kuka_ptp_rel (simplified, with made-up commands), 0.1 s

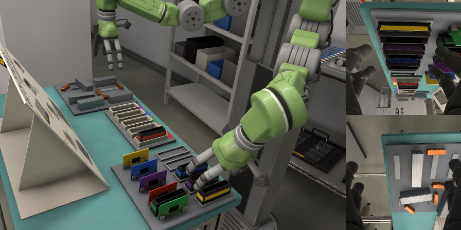R joints 20 -23 80 54 122 145 12, 451 -333 98, 0 0 -100, 0 100 0, 126, tips 18 -74 147, 18 74 147, -18 74 147, -18 -74 147. L joints 32 -4 69 36 142 151 -88, 474 327 77, -1 -45 -89, 100 -2 0, 91, tips 18 53 146, 18 -53 147, -18 -53 146, -18 53 146. Torso joints 781. Base. Camera 890 718 542, -51 -70 -51, -84 54 10

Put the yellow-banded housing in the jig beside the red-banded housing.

L: PTP_REL {A1 0.20, A2 0.30, A3 -0.79, A4 0.11, A5 0.43, A6 -0.65, A7 0.17}
